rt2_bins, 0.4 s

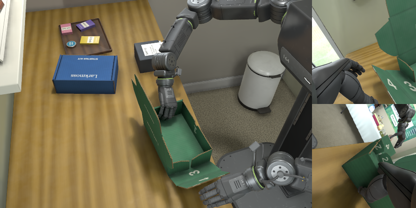R 541 -128 17, 28 4 -96, -10 99 1, 3, tips 13 33 102, 17 50 104, 4 50 103, -10 49 100, -23 50 92. L 541 252 115, 19 -33 -92, -98 -9 -17, 68, tips 13 1 105, 17 -79 106, 3 -80 105, -11 -81 102, -23 -81 89. Base. Camera 857 609 958, -24 -63 -74, -94 34 1

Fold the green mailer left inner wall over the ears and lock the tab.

0 128 128 128 128 128 128 255 128 128 128 128 128 128 128 128 128 128 128 128 128 128 128 129 123 119 127 127 128 37 128 128 128 128 128 128 128 128 128 128 128 128 128 128 128 128 128 128
